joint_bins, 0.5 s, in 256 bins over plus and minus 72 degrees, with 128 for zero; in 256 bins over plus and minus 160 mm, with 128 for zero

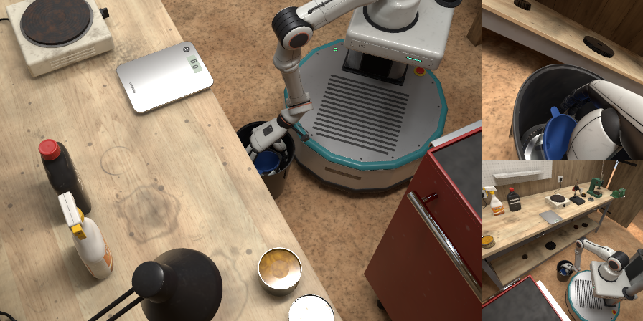R joints 50 104 90 10 -60 29, 365 -285 180, 13 10 -99, 58 -82 0, 122, tips 21 -5 177, 34 138 178, 9 138 178, -14 57 94, -30 55 85. Torso joints 375. Camera 1459 8 2148, -47 -17 -86, -33 94 -1

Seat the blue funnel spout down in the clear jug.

128 128 128 128 128 128 178 128 140 128 128 117 128 127 121 128 128 128 128 128 128 128 128
